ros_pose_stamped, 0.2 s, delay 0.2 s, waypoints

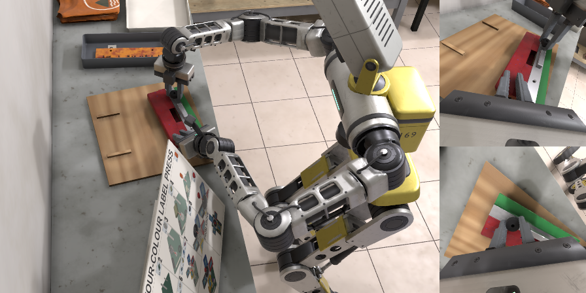R 513 -273 52, 0 0 -100, -88 48 0, 26. L 508 -102 49, 46 -71 -52, -84 -54 0, 14. Base. Camera 577 995 1314, -11 -63 -77, -99 11 5
right_pose: {position: {x: 0.5128, y: -0.2731, z: 0.0523}, orientation: {x: 0.510, y: -0.860, z: 0.001, w: 0.000}}
right_gripper: {position: 0.0262}
left_pose: {position: {x: 0.5078, y: -0.1019, z: 0.0487}, orientation: {x: 0.766, y: -0.418, z: 0.430, w: 0.232}}
left_gripper: {position: 0.0143}
base: {forward: 0.0000, left: 0.0000, turn_left: 0.000}

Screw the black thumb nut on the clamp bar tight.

right_pose: {position: {x: 0.5129, y: -0.2730, z: 0.0524}, orientation: {x: 0.431, y: -0.902, z: -0.001, w: -0.001}}
right_gripper: {position: 0.0176}
left_pose: {position: {x: 0.5073, y: -0.1004, z: 0.0389}, orientation: {x: 0.774, y: -0.418, z: 0.419, w: 0.226}}
base: {forward: -0.0001, left: 0.0000, turn_left: 0.000}
